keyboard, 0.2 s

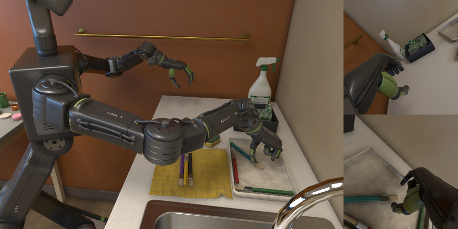R 316 532 704, 2 100 -1, 100 -2 -1, 33, tips 15 13 124, 16 77 119, 6 44 65, -10 42 58, -22 41 53. L 57 416 1111, 35 94 0, -94 35 1, 41, tips 15 -19 124, 21 -75 125, 4 -75 125, -13 -76 122, -28 -77 109. Base. Camera 1483, 0 46 89, 100 0 0

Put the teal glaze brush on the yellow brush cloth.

R> a9 r1 w12 q4 j1 x4 thumb 0 10 -15 index 1 -7 -5
